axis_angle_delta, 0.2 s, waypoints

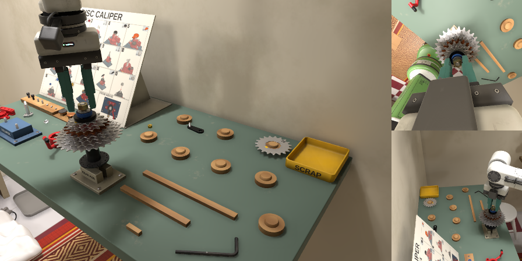R 580 206 171, 0 0 -100, 90 -43 0, 25. Base. Camera 363 -317 395, 60 63 -48, 71 -70 -2

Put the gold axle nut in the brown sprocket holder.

position: 0.0 0.0 0.0; rotation: 0.00 0.00 -1.00 30.0
base: 0.0 0.0 0.0
